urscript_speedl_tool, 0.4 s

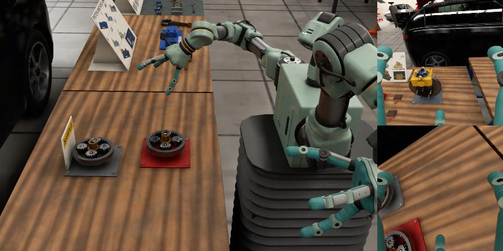R -111 744 1507, -71 70 2, 61 61 51, 142, tips 0 -82 146, 71 41 146, -71 41 147. L 201 491 556, -98 19 -5, -13 -44 89, 142, tips 0 82 147, 71 -41 147, -71 -41 147. Base. Camera 1793, 1 54 84, 100 -2 0

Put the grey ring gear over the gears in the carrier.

halt
